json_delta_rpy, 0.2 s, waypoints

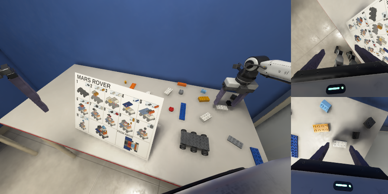R 437 -577 56, 0 0 -100, -41 -91 0, 86. L 380 270 310, 0 0 -100, 50 -86 0, 128. Base. Head -15 47. Camera 147 -20 566, 66 -18 -73, -26 -97 0

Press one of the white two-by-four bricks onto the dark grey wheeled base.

{"right": {"position": {"x": 0.5, "y": -1.9, "z": -16.2}}, "left": {"position": {"x": 0.1, "y": -0.1, "z": 0.0}}, "base": {"forward": -0.2, "left": 0.0, "turn_left": 0.0}, "head": {"pan": 0.1, "tilt": 0.0}}
